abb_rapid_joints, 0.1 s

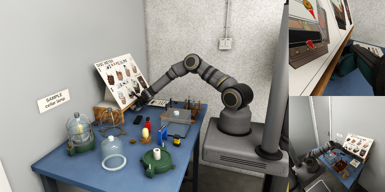R joints 30 56 30 83 -105 45 165, 654 -180 22, 63 1 -78, 2 -100 0, 67, tips 13 -1 104, 18 81 105, 3 75 105. Torso joints 537. Base. Camera 89 897 532, 40 -85 -33, -91 -40 -6
MoveAbsJ [30.3,56.1,29.7,83.0,-105.0,44.7,165.1], vmax, fine, tool0;
g_MoveTo 66.8;
Set_thumb [12.7,-1.3,104.4];
Set_index [17.9,81.1,105.5];
Set_middle [3.4,75.1,105.3];
Set_torso [536.7];
Set_base [0.0,0.0,0.0];

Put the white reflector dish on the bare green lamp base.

g_MoveTo 52.3;
Set_thumb [12.9,5.8,105.0];
Set_index [17.8,76.3,106.1];
Set_middle [3.5,74.6,105.2];
Set_base [0.0,-0.1,0.0];
